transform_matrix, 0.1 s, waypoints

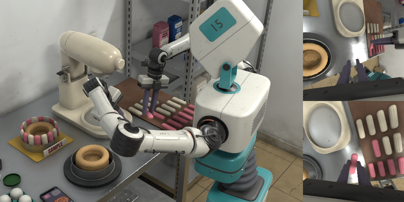R 427 -62 90, 4 21 -98, -59 -78 -19, 24. L 423 170 176, -10 -53 -84, -16 -83 54, 20. Camera -344 1414 1204, 38 -75 -54, -88 -47 3
right matrix: 0.805 -0.592 0.038 0.427 -0.586 -0.782 0.214 -0.062 -0.097 -0.194 -0.976 0.090; gripper: 0.024
left matrix: 0.981 -0.162 -0.103 0.423 -0.192 -0.825 -0.531 0.170 0.001 0.541 -0.841 0.176; gripper: 0.020

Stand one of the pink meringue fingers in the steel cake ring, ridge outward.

right matrix: 0.595 -0.801 0.067 0.417 -0.760 -0.534 0.371 -0.022 -0.261 -0.272 -0.926 0.100; gripper: 0.023
left matrix: 0.981 -0.147 -0.126 0.411 -0.193 -0.742 -0.642 0.150 0.001 0.654 -0.756 0.178
